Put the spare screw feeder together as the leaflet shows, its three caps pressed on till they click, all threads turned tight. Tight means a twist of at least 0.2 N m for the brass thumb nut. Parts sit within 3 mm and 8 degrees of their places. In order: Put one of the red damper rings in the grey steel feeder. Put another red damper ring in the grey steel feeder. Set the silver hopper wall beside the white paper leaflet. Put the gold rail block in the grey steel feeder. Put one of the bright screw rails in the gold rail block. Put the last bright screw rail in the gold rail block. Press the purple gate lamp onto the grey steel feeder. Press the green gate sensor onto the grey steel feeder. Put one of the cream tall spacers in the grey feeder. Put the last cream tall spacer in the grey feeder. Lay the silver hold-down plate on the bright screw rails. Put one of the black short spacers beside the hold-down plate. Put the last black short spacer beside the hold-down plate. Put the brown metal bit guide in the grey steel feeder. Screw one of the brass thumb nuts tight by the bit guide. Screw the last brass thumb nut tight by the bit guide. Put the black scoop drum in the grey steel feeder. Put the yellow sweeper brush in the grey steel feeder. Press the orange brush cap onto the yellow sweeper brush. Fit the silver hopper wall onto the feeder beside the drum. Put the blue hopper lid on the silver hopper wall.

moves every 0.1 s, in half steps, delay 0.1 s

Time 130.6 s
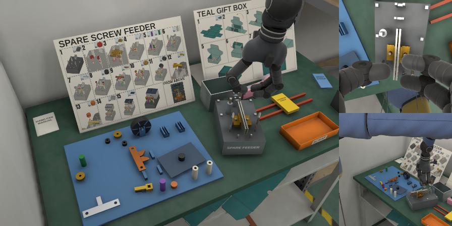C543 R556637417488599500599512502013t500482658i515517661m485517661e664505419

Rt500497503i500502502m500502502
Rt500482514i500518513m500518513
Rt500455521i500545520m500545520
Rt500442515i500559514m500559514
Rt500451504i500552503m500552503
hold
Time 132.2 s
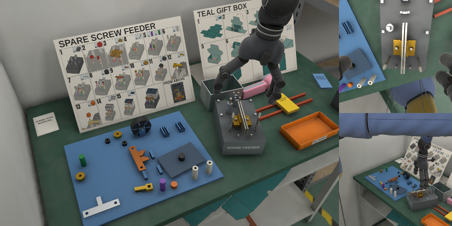C543 R551633412488599500599512493125t500424677i515572678m485572678e656503422

R445490453496540497500t500506499i500488500m500488500
R445490453496542497500t500507499i500488500m500488500
R447494453496542497500t500508500i500488500m500488500
R447496453497542496500t500509500i500488500m500488500
R445496451497542496500t500510500i500488500m500488500
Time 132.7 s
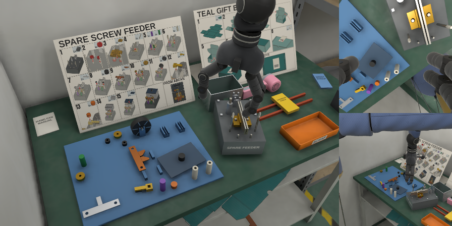C543 R536631400491600500589508454095t500435677i515553678m485553678e635503428

R445496451497542496500t500510500i500488500m500488500e421500511
R445498453497542496500t500510500i500488500m500488500e422498508
R443496453497542496500t500510500i500488500m500488500
R445498451498544498500t500512500i500488500m500488500
R447502451498544498500t500512500i500488500m500488500e425512500
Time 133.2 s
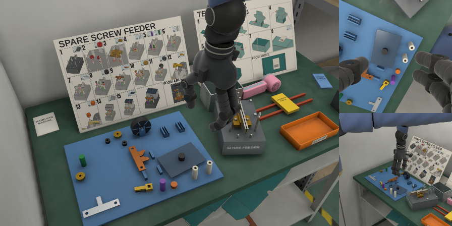C543 R520631387495600500563504422061t500451677i515534678m485534678e612504430

R445502455498542498500t500512500i500489500m500489500e425510496
R447508455497542496500t500512500i500495500m500495500e423516494
R449516454499542496500t500512500i500496500m500496500e425522494
R448522457500542498500t500512500e428528490
R454534458500542498500t500501499i500496499m500497499e432536487
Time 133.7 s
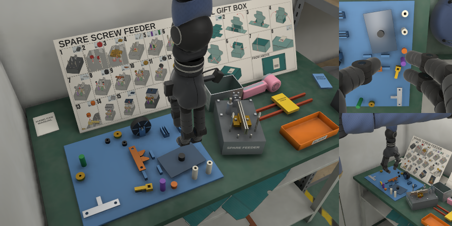C543 R505634375497600500526501403030t500470677i515523678m485523678e589508428

R459542463500542498500t500501500i500499500m500499500
R467552468500538498500t500502500i500499500m500499500
R472558473500530498500t500508499i500496499m500496499
R481564480500520500500t500511497i500493498m500493498
R488558487t500499500i500501500m500501500e483540490
